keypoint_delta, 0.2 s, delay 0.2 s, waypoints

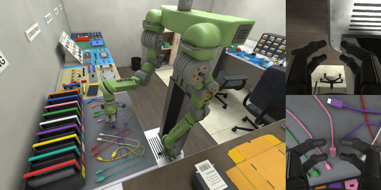R -167 646 533, 0 100 -4, 7 -4 -100, 24, tips 18 -21 131, 18 20 131, -18 20 131, -18 -20 131. L 266 1033 505, 25 96 9, -35 0 94, 30, tips 18 23 147, 18 -23 147, -18 -23 147, -18 23 147. Base. Camera 1495, 3 63 78, 100 -4 0

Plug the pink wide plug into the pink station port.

R494520505509501494510496485t500500498i500500500m500500500r500501500 L500500500498500504501500496t500500499i500500500m500500500r500500501 B499500500
